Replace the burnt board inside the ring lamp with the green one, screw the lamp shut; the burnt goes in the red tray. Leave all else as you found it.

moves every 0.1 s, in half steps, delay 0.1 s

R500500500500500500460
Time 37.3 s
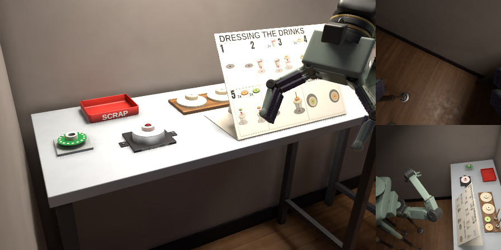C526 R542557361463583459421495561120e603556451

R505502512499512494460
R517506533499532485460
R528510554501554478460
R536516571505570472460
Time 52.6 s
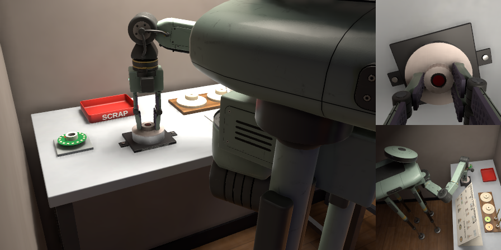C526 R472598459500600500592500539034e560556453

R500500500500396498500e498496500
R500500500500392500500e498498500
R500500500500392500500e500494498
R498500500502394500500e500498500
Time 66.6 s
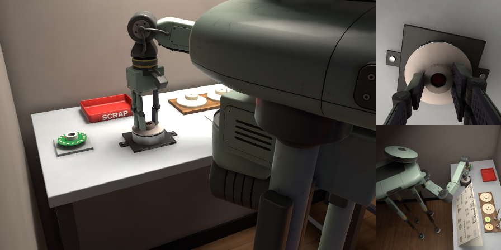C526 R472597460500600501435500424034e560558454

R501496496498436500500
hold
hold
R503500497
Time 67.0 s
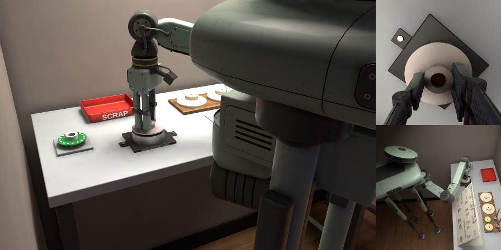C526 R472597460499600500459500409034e559561455

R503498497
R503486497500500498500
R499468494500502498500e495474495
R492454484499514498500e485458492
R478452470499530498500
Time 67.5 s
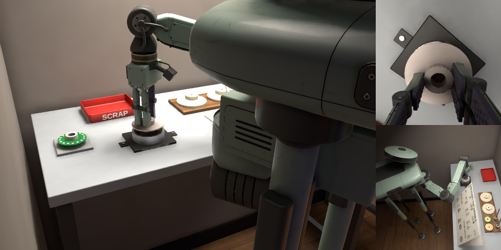C526 R471591458500600500456500410034e557557454

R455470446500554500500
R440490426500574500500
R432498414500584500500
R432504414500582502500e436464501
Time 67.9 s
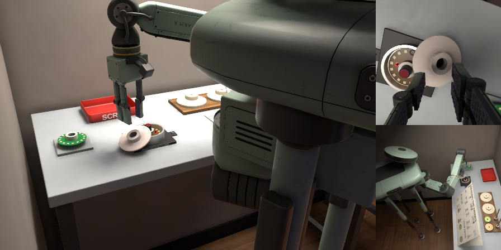C526 R460587444501600500419501441026e548544452

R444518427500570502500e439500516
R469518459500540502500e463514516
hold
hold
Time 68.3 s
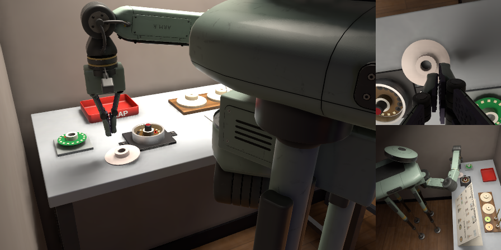C526 R453589434501600501404501471000e539544454

R510488511500514502536
R519478523500530502500
R533480541500550502500e536506494
R542490555498566500500e544516496
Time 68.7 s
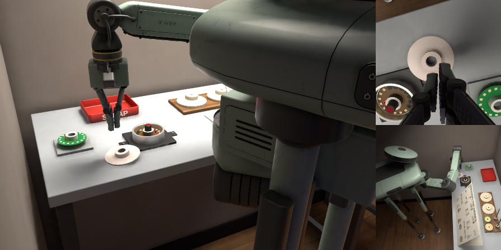C526 R457586439500600501400500491008e544543453

R548498565498576500500
R550498564500578500500
R549500561500576500500
R547506559500572498500e542512490
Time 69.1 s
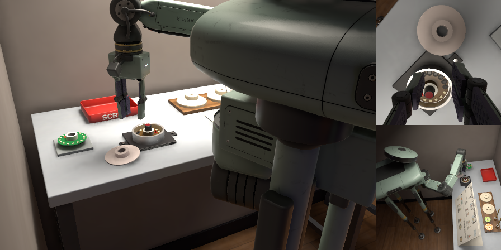C526 R467586452500600500411500545036e555543449

R536514546500554498500e529524501
R523518530500534500500
R511512513502516500500
R503506503
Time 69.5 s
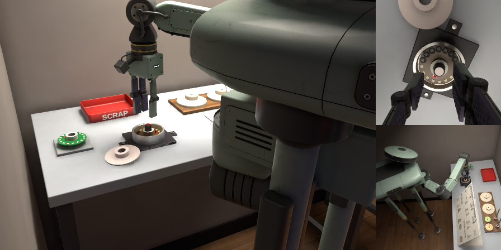C526 R472589459500600500428500569036e560546449

hold
hold
R498512500
R498528501500500498500
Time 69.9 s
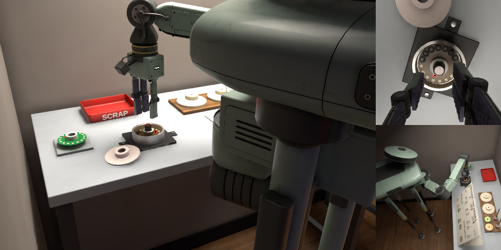C526 R472591459500600500428500569036e560547449

R498542501
R498546501
R498540500
R500528500
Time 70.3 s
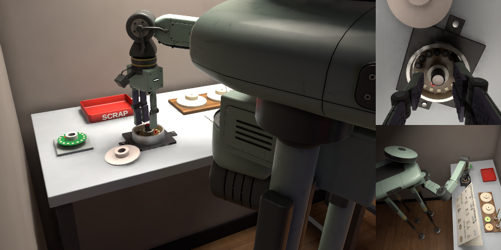C526 R472599460501600500428500569036e560550450

R500520500
R500516500
hold
R500504500
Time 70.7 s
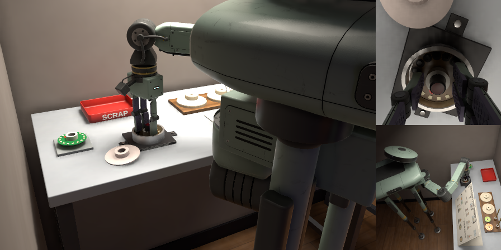C526 R472602459501600500428500569036e561552451

R500502500500500500464
hold
hold
hold
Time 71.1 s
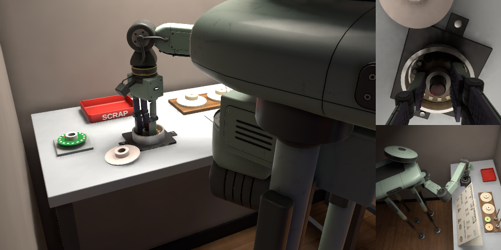C526 R472602459501600500428500569028e561552451

hold
hold
hold
hold
R500480500
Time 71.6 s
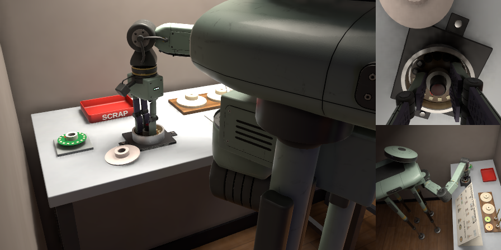C526 R472602459501600500428500569028e561552451

R500460500
R500442502
R497432505500502502500
R485430521505512503500
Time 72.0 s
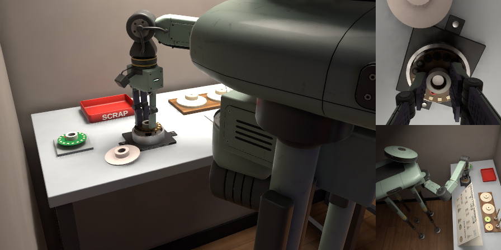C526 R472591460500600500428500570028e560547450

R471438536509522506500
R459460550512528509500
R453482559514532512500e467508517
R449494566513536513500e461516524
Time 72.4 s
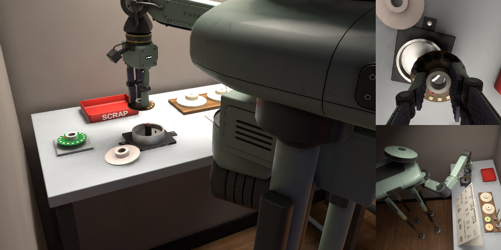C526 R465582468496600507440492580028e553543450

R447498567509538513500e456506518
R445498567506538510500
R445500567502538507500
R446502569497538505500
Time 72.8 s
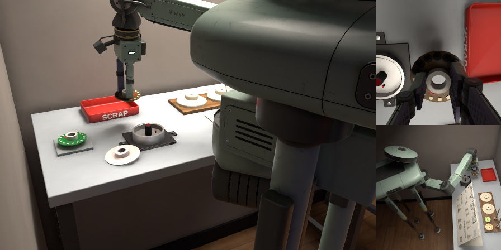C526 R453581482491599513465485593028e542544454

R447504567493538502500
R447506565490538500500
R447510565488538497500
R452518562487536493500
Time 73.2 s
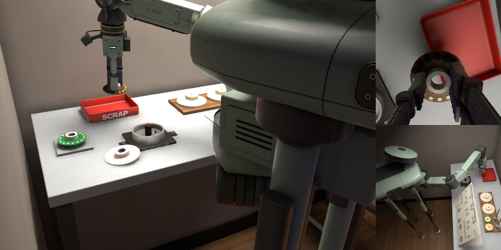C526 R442582496494599508492491599028e522545456

R456526555486532490500
R469534536491522494500
R485538519497510497500
R498526508500504500500
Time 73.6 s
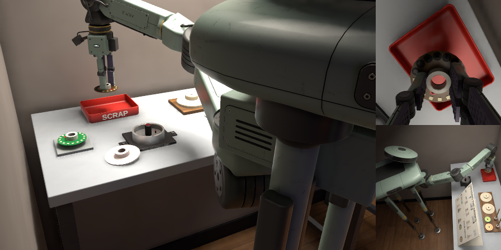C526 R434587505500600500512500599028e505550456

R500510502
hold
hold
R500516500
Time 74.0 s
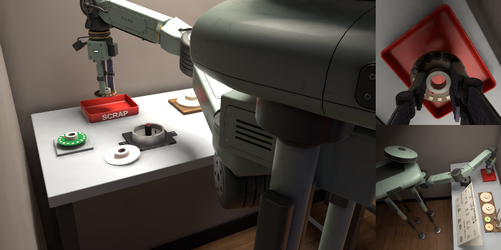C526 R434589506500600500513500599028e505551456

R500532500
R500548500
R500554500
R502552500
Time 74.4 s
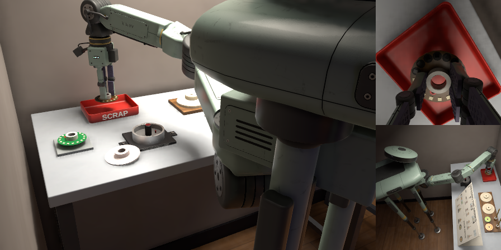C526 R434597506500600500513500599028e508555458

R500540500
R500526500
R500516500
hold
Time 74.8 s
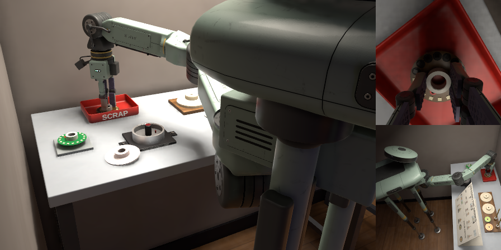C526 R434605506500600500513500599028e510558459

R500502500
hold
hold
R500502500500500500515
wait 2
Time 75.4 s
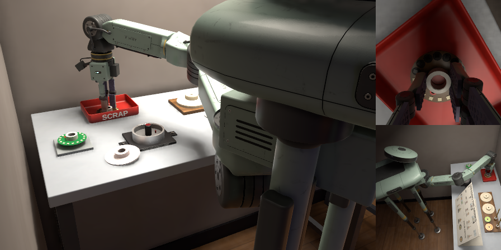C526 R434605506500600500513500599030e510558459

hold
hold
hold
R500486500
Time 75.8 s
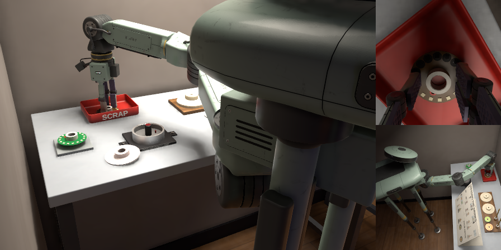C526 R434605506500600500513500599043e510558459

R500464500
R500440500
R499420498
R496416483504498501500
